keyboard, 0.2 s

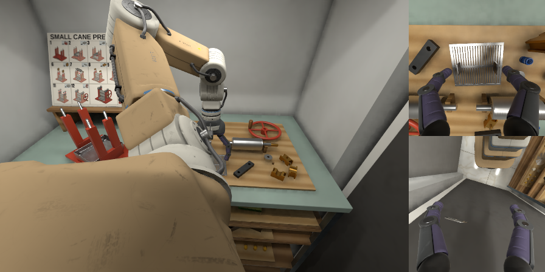R 349 181 -248, 0 100 0, -17 0 99, 126, tips 0 -74 146, 0 74 147. L 20 432 464, -1 99 -16, -100 0 2, 99, tips 0 58 146, 0 -57 146. Base. Head 80 36. Camera 479, 0 59 81, 100 0 0

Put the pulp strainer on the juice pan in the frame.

L> d1 f7 x4 thumb 0 -4 1 index 0 4 1
